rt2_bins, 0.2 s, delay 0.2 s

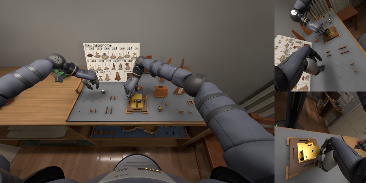R 523 31 899, -1 1 -100, -79 62 1, 5, tips 18 32 107, 18 61 108, 6 43 74, -10 41 66, -21 39 59. L 533 273 966, 0 0 -100, -26 96 0, 7, tips 15 -31 124, 15 -63 125, 6 -44 74, -10 -40 66, -21 -39 60. Base. Head 0 50. Camera 128 0 1411, 64 0 -77, 0 -100 0

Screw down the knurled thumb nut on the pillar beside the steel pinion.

0 129 128 128 128 128 73 255 129 130 127 129 126 127 128 128 127 127 128 127 128 128 128 128 128 128 128 128 128 237 128 128 128 128 128 128 128 128 128 128 128 128 128 128 128 128 128 128 128 128
